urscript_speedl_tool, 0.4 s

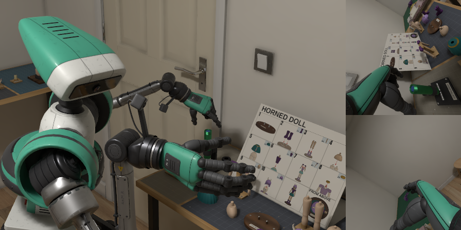R 119 460 840, 97 3 26, 26 5 -97, 96, tips 15 -12 123, 21 106 124, 4 106 125, -13 107 122, -28 104 102. L 130 809 1725, 32 88 34, -86 13 49, 61, tips 15 7 124, 15 -94 125, 6 -44 74, -10 -40 66, -22 -39 59. Base. Camera 1003, 0 41 91, 100 0 0

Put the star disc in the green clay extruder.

speedl(in_tool([0.000, 0.000, 0.000, 0.00, 0.00, 0.00]), a=5) # right
rq_move(0) # right
set_thumb([0.000, 0.000, 0.000]) # right
set_index([0.000, 0.000, 0.000]) # right
set_middle([0.000, 0.000, 0.000]) # right
set_ring([0.000, 0.000, 0.000]) # right
set_little([0.000, 0.000, 0.000]) # right
speedl(in_tool([-0.081, -0.024, -0.163, -0.13, 0.18, -0.42]), a=5) # left
rq_move(159) # left
set_thumb([0.000, -0.032, -0.026]) # left
set_index([0.003, 0.037, -0.039]) # left
set_middle([0.000, 0.000, 0.000]) # left
set_ring([0.000, 0.000, 0.000]) # left
set_little([0.000, 0.000, 0.000]) # left
set_base([0.000, 0.000, 0.000])
